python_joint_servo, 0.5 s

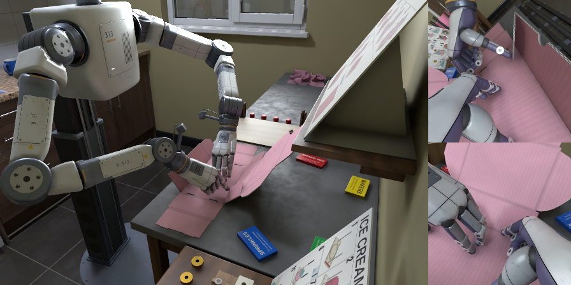R joints 14 45 -51 116 16 -49 74, 452 -106 22, 2 45 -89, 100 -4 0, 72, tips 16 -14 122, 16 102 125, 6 43 74, -10 40 66, -21 39 60. L joints 65 30 -100 93 83 -35 -34, 461 -2 15, 8 0 -100, 3 100 0, 93, tips 13 5 125, 22 -101 126, 4 -106 124, -13 -103 121, -28 -102 104. Torso joints 754. Base. Camera 713 -860 602, -27 84 -47, 95 30 -2
right.servo_j([0.253, 0.780, -0.886, 2.026, 0.273, -0.852, 1.289])
right.gripper.move(0.072)
right.move_thumb(0.016, -0.014, 0.122)
right.move_index(0.016, 0.102, 0.125)
right.move_middle(0.006, 0.043, 0.074)
right.move_ring(-0.010, 0.040, 0.066)
right.move_little(-0.021, 0.039, 0.060)
left.servo_j([1.141, 0.518, -1.742, 1.630, 1.446, -0.617, -0.600])
left.gripper.move(0.093)
left.move_thumb(0.013, 0.005, 0.125)
left.move_index(0.022, -0.101, 0.126)
left.move_middle(0.004, -0.106, 0.124)
left.move_ring(-0.013, -0.103, 0.121)
left.move_little(-0.028, -0.102, 0.104)
torso.move(0.754)
base.move(0.000, 0.000, 0.000)

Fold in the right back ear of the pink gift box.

right.servo_j([0.248, 1.047, -0.842, 2.077, 0.466, -0.692, 1.257])
right.gripper.move(0.036)
right.move_thumb(0.016, 0.014, 0.110)
right.move_index(0.015, 0.081, 0.112)
left.servo_j([1.140, 0.492, -1.762, 1.597, 1.422, -0.640, -0.571])
left.gripper.move(0.094)
left.move_thumb(0.015, 0.007, 0.124)
left.move_index(0.021, -0.101, 0.125)
left.move_middle(0.004, -0.103, 0.126)
left.move_little(-0.028, -0.101, 0.104)
torso.move(0.753)
